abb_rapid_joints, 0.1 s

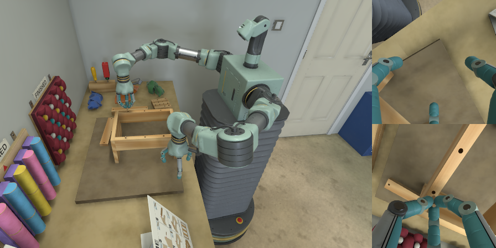R joints 97 28 -95 74 -119 109 105, 595 -184 228, 0 0 -100, 8 100 0, 2, tips 0 -10 146, 8 4 146, -8 4 146. L joints 108 47 -120 126 -113 82 138, 400 220 164, 0 0 -100, 8 100 0, 108, tips 0 62 147, 53 -32 147, -54 -31 147. Torso joints 425. Base. Camera 556 827 900, -22 -75 -63, -97 24 6
T_ROB_R: MoveAbsJ [96.7,28.1,-95.4,74.3,-118.8,108.6,105.5], vmax, fine, tool0;
T_ROB_R: g_MoveTo 2.4;
T_ROB_R: Set_thumb [0.0,-9.6,145.7];
T_ROB_R: Set_index [8.1,4.4,146.0];
T_ROB_R: Set_middle [-7.8,4.3,145.9];
T_ROB_L: MoveAbsJ [108.3,46.7,-120.2,125.8,-113.1,81.7,137.6], vmax, fine, tool0;
T_ROB_L: g_MoveTo 108.0;
T_ROB_L: Set_thumb [0.0,61.9,146.6];
T_ROB_L: Set_index [53.3,-31.6,146.6];
T_ROB_L: Set_middle [-53.8,-31.1,146.7];
Set_torso [425.5];
Set_base [0.0,0.0,0.0];

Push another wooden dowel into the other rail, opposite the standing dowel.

T_ROB_R: MoveAbsJ [96.7,28.4,-95.4,74.6,-118.8,108.5,105.6], vmax, fine, tool0;
T_ROB_R: g_MoveTo 0.0;
T_ROB_R: Set_thumb [0.0,0.5,140.1];
T_ROB_R: Set_index [-5.1,-4.3,137.0];
T_ROB_R: Set_middle [5.9,-3.1,137.1];
T_ROB_L: g_MoveTo 108.1;
T_ROB_L: Set_thumb [0.0,62.4,146.6];
T_ROB_L: Set_index [53.4,-31.6,146.5];
T_ROB_L: Set_middle [-54.3,-31.7,146.5];
Set_base [0.1,0.0,0.0];
